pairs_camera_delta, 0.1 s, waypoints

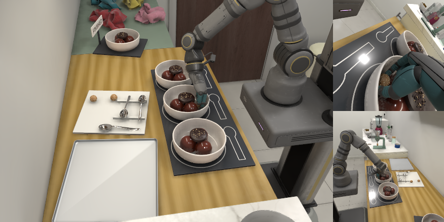R 119 -27 1074, 0 77 64, 16 63 -76, 15, tips 12 20 104, 12 59 105, 5 36 61. Base. Camera 697, 0 -77 -64

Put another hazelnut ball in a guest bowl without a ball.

position x=+0 y=-1 z=+0 grip=+1 thumb thumb_x=+0 thumb_y=+1 thumb_z=+0 index index_x=+0 index_y=+0 index_z=+0 middle middle_x=+0 middle_y=+0 middle_z=+1 | base forward=+0 left=-1 turn_left=+0.0
